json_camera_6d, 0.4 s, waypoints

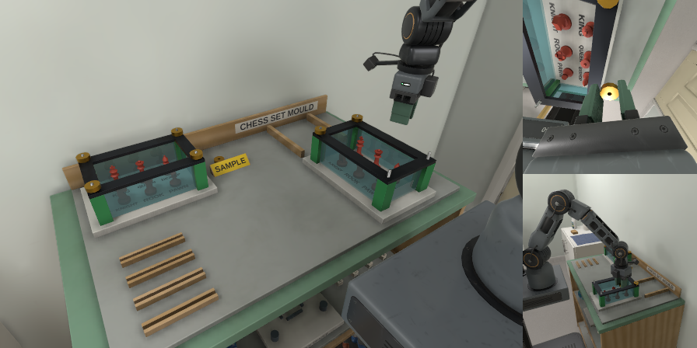R 319 -134 754, 0 81 59, 58 -48 66, 26. Base. Camera 495, -1 -81 -58
{"arm": {"position": [0.319, -0.134, 0.754], "rotation": [-0.817, -0.337, 0.467, 0.576, -0.485, 0.658], "gripper": 0.026}, "base": [0.000, 0.000, 0.000]}

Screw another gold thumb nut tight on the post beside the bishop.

{"arm": {"position": [0.329, -0.114, 0.726], "rotation": [-0.999, 0.031, -0.027, -0.040, -0.587, 0.808], "gripper": 0.000}, "base": [0.000, 0.000, 0.001]}
